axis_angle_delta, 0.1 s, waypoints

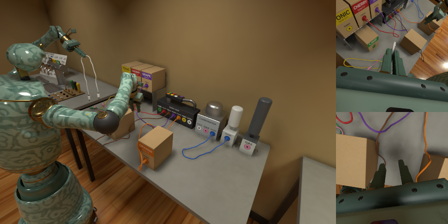R 493 -378 225, 24 9 -97, 35 -94 1, 30. L 502 124 460, 38 -66 -65, -86 -51 0, 5. Base. Camera -90 -1039 732, 70 50 -51, 60 -80 4

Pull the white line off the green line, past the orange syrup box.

right position: -0.1 0.1 0.0; rotation: 0.48 0.40 0.78 0.2
left position: 0.0 0.1 -0.1; gripper: 0.0
base: 0.0 0.0 0.0
